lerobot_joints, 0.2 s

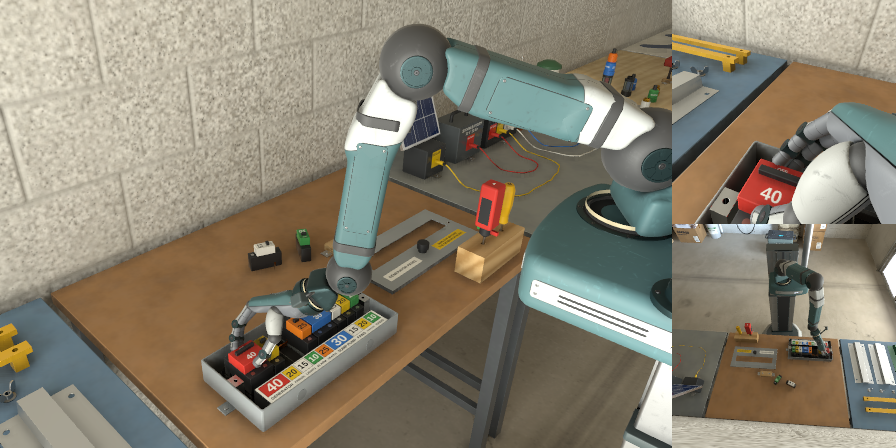R joints -32 66 107 -42 49, 526 339 876, 5 57 -82, 100 -8 0, 39, tips 15 20 124, 22 74 125, 4 75 125. Torso joints 799. Base. Camera -67 855 1588, 53 -68 -50, -78 -62 2
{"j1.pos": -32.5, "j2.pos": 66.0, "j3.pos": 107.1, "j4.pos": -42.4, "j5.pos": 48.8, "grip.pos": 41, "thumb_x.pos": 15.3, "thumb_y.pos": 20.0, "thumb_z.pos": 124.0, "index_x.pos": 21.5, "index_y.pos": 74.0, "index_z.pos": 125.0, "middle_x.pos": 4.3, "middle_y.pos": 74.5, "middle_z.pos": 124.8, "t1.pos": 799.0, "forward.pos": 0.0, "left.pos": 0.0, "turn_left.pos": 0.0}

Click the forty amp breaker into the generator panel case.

{"j1.pos": -32.4, "j2.pos": 68.3, "j3.pos": 105.4, "j4.pos": -42.9, "j5.pos": 48.8, "grip.pos": 25, "thumb_x.pos": 18.4, "thumb_y.pos": 44.8, "thumb_z.pos": 117.8, "index_x.pos": 20.8, "index_y.pos": 57.2, "index_z.pos": 120.9, "middle_x.pos": 4.4, "middle_y.pos": 66.6, "middle_z.pos": 122.7, "t1.pos": 799.1, "forward.pos": 0.1, "left.pos": 0.0, "turn_left.pos": 0.0}
